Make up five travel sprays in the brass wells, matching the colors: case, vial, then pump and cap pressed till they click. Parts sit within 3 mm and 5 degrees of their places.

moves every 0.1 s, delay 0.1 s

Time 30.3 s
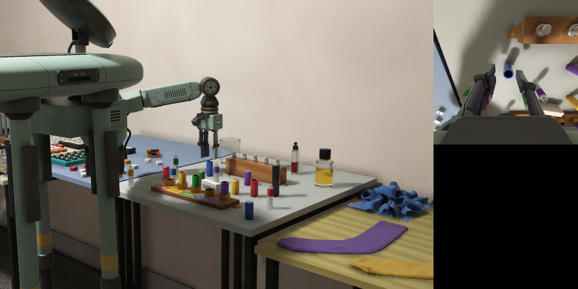C511 R495606751500600500575500434041e409562731

R500520498
R500512500
hold
R500500500
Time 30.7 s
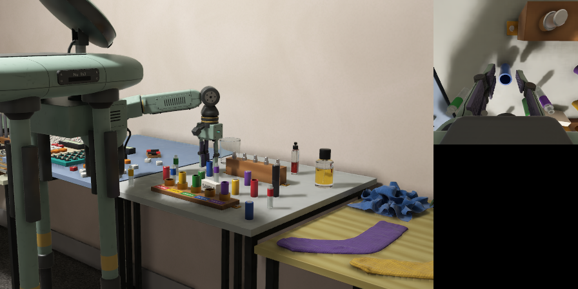C511 R495614749500600500575500434041e408565731

hold
hold
R500500500500500500460
hold
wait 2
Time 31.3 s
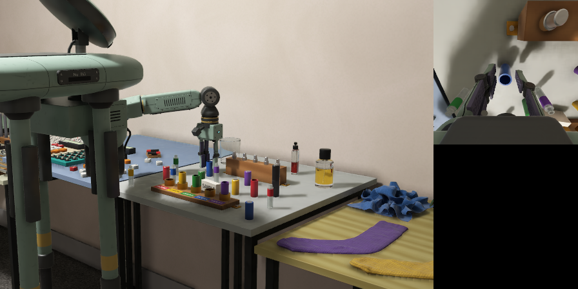C511 R495614749500600500575500434036e408565731

hold
hold
hold
hold
